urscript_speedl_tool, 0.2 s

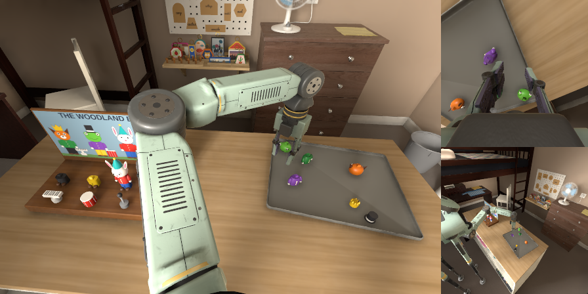R 202 470 492, -1 100 -1, -78 0 63, 41. Base. Head 5 42. Camera 1351, 0 67 74, 100 0 0

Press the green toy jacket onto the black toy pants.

speedl(in_tool([-0.247, -0.125, 0.044, 0.02, -0.01, 0.85]), a=5)
rq_move(167)
set_base([0.000, 0.000, 0.00])
set_head([0.00, 0.00])
